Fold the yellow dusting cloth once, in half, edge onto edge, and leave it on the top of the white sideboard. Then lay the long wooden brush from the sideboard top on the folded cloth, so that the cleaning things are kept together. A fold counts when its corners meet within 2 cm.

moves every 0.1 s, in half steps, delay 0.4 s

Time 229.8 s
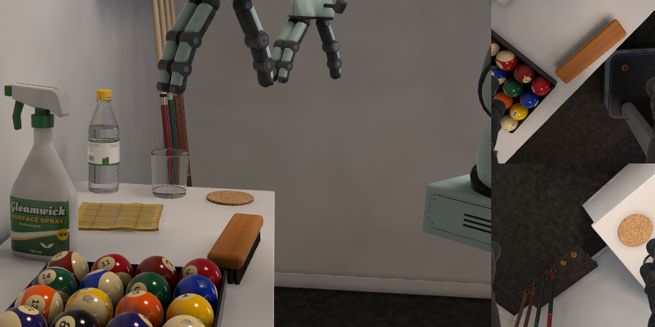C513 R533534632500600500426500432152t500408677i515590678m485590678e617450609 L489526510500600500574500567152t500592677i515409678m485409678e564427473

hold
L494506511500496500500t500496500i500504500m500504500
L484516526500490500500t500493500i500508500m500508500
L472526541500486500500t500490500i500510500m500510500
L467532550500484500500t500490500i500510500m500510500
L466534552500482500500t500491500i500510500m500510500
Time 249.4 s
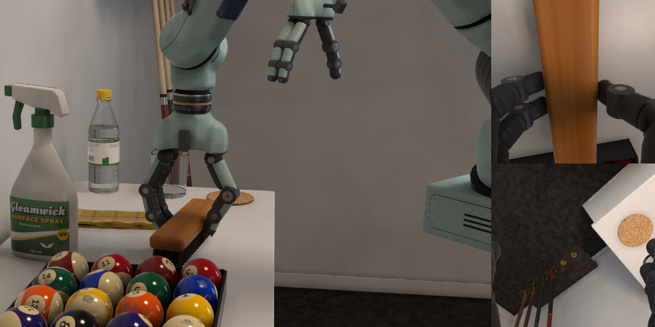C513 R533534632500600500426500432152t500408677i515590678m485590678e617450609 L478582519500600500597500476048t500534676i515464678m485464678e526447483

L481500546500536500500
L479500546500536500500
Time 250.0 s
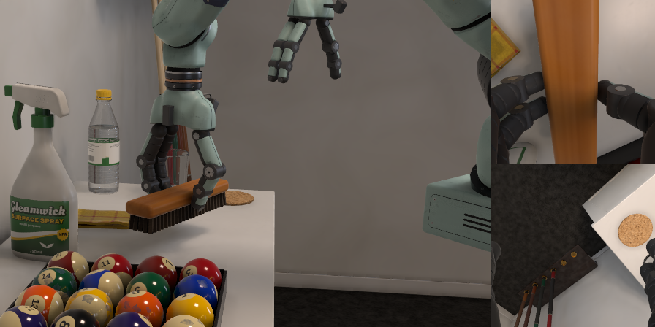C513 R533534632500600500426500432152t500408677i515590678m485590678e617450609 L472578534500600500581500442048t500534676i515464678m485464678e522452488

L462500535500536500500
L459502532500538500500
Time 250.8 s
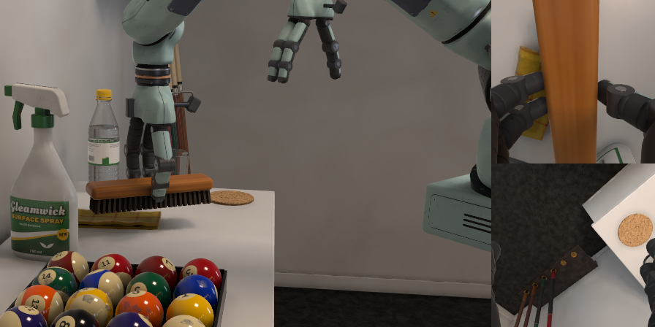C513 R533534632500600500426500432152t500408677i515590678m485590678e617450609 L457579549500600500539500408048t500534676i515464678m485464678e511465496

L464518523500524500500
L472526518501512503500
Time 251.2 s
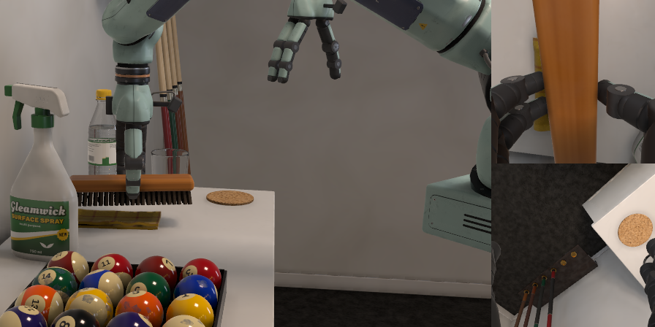C513 R533534632500600500426500432152t500408677i515590678m485590678e617450609 L446580556500600500509500400048t500534676i515464678m485464678e506474502

L497522501
L500516500
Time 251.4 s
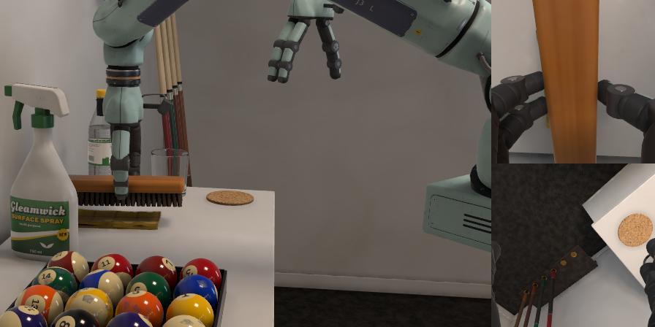C513 R533534632500600500426500432152t500408677i515590678m485590678e617450609 L444582558501600500505500400048t500534676i515464678m485464678e504478504

hold
hold
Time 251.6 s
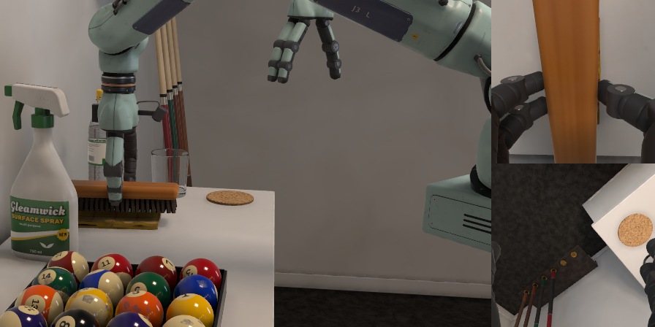C513 R533534632500600500426500432152t500408677i515590678m485590678e617450609 L442585559500600500503500400048t500534676i515464678m485464678e503481505

hold
hold
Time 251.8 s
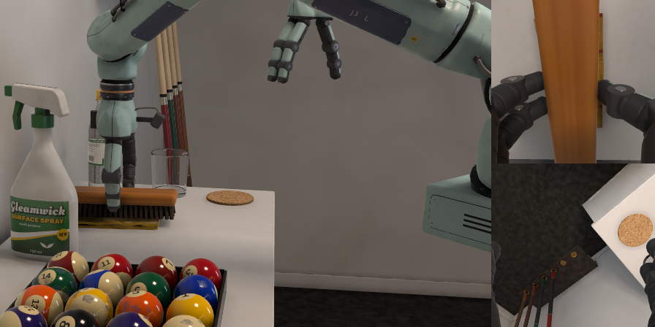C513 R533534632500600500426500432152t500408677i515590678m485590678e617450609 L442588559500600500503500400048t500534676i515464678m485464678e503482505

L500502500t500487497i500512498m500510498
Lt500501500i500501500m500501500
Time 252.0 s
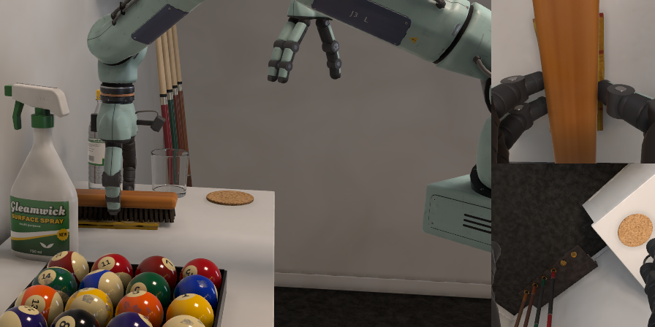C513 R533534632500600500426500432152t500408677i515590678m485590678e617450609 L442588559500600500503500400048t500534676i515464678m485464678e503482505

Li500499500m500499500
hold
Lt500499500i500499500m500499500
Lt500501500i500499500m500499500
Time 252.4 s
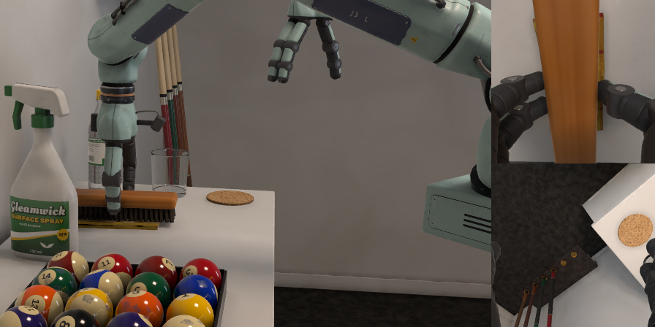C513 R533534632500600500426500432152t500408677i515590678m485590678e617450609 L442588559500600500503500400049t500535676i515464678m485463678e503482505

Lt500505500i500495500m500495500
Lt500511500i500491500m500491500
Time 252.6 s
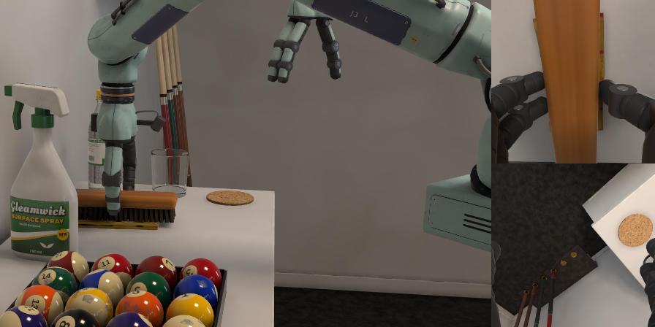C513 R533534632500600500426500432152t500408677i515590678m485590678e617450609 L442588559500600500503500400052t500536676i515462678m485462678e503482505

Lt500511500i500493500
Lt500506500m500496500
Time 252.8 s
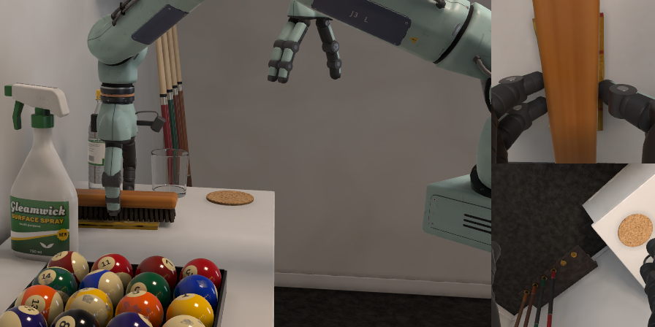C513 R533534632500600500426500432152t500408677i515590678m485590678e617450609 L442588559500600500503500400053t500537676i515462678m485461678e503482505

Li500499500
Lm500501500
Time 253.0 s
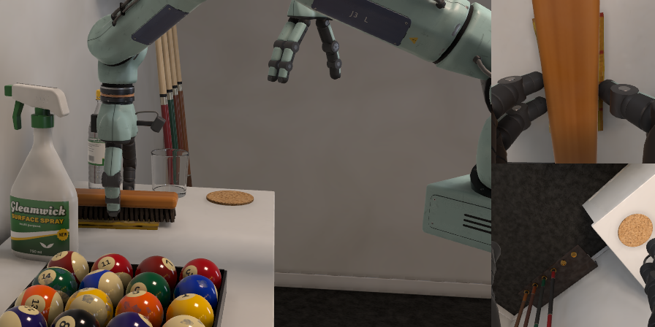C513 R533534632500600500426500432152t500408677i515590678m485590678e617450609 L442589559500600500503500400061t500542676i515458678m485458678e503482505

L500486500
L500464500
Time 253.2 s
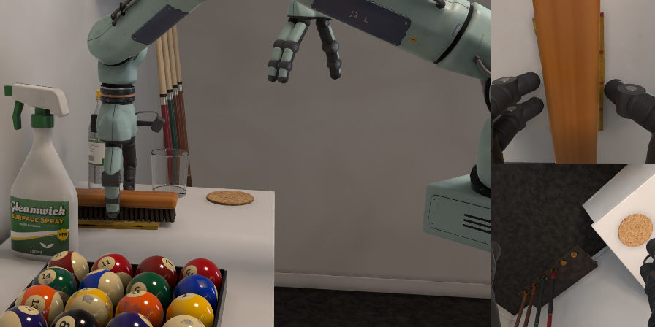C513 R533534632500600500426500432152t500408677i515590678m485590678e617450609 L442588559500600500503500400071t500548676i515454678m485454678e503482505

L503438497
L509420493
L514408486
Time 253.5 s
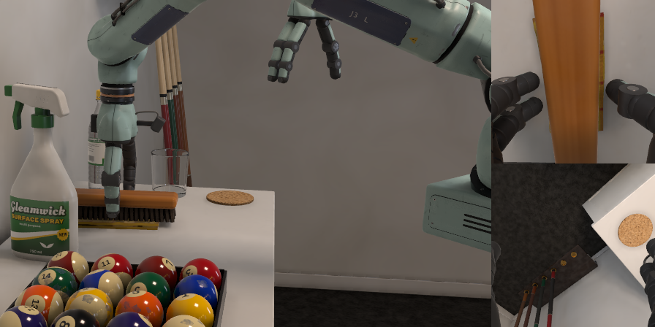C513 R533534632500600500426500432152t500408677i515590678m485590678e617450609 L442588559500600500503500400071t500547676i515454678m485454678e503481505

L523406477
L530412468
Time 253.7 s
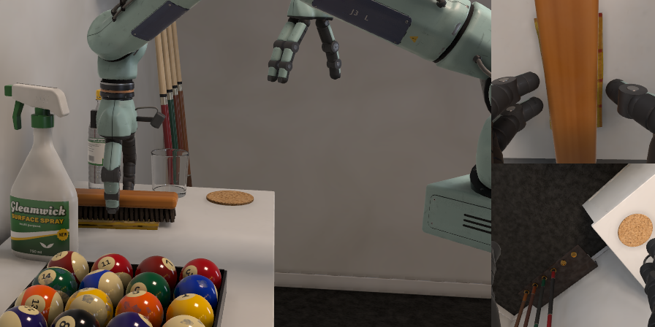C513 R533534632500600500426500432152t500408677i515590678m485590678e617450609 L442584559500600500503500400071t500547676i515454678m485454678e504478505

L534420463e535442462
L534434465e532452465
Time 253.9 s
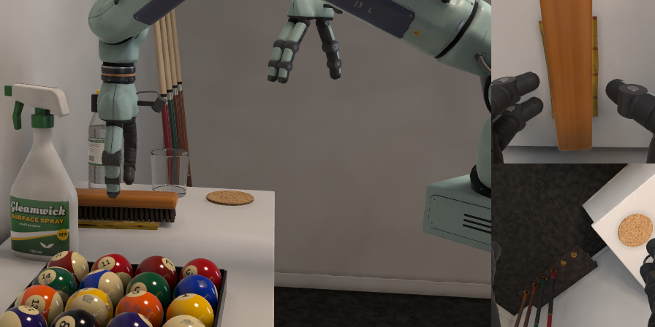C513 R533534632500600500426500432152t500408677i515590678m485590678e617450609 L443575558499600500503500400071t500547676i515454678m485454678e507472503

L527450472e527464473
L519468481499500497500
